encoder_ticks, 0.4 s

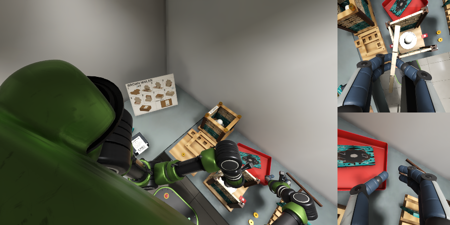R joints 21 4 82 37 -75 23, 607 -327 131, 74 -11 -67, 25 -87 42, 22, tips 0 -20 145, 12 18 146, -12 18 147. L joints -43 0 130 26 -106 109, 363 -62 331, 35 1 -94, -48 -86 -19, 2, tips 0 10 144, 12 -9 146, -12 -9 146. Torso joints 798. Base. Camera 88 46 993, 44 38 -82, 66 -76 0
2283,2096,2985,2474,1193,2308,22,0,-20,145,12,18,146,-12,18,147,1553,2048,3524,2341,845,3289,2,0,10,144,12,-9,146,-12,-9,146,798,0,0,2048

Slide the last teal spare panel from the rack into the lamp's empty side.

2311,2053,3043,2493,1339,2673,22,0,-20,145,12,18,146,-12,19,147,1553,2049,3524,2341,845,3289,0,0,-23,124,12,22,126,-12,21,127,798,0,0,2048
